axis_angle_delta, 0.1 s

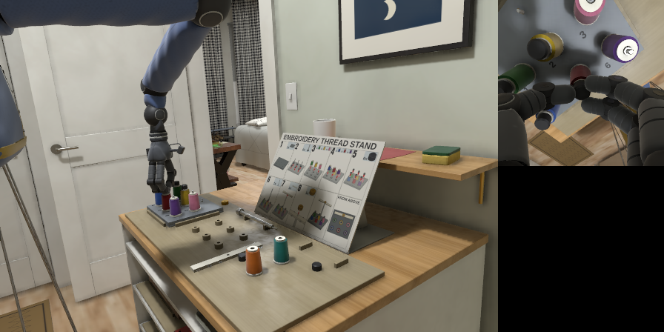R 552 87 103, -1 -2 -100, -60 -80 3, 8, tips 0 -18 158, 15 14 160, -15 11 160. Camera 344 -1099 422, 40 89 -21, 90 -42 -8

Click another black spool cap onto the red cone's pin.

position: 0.0 0.0 -0.7; gripper: 0.0; thumb: 0.0 1.4 -0.6; index: 0.0 -1.2 -0.7; middle: 0.0 -1.2 -0.5
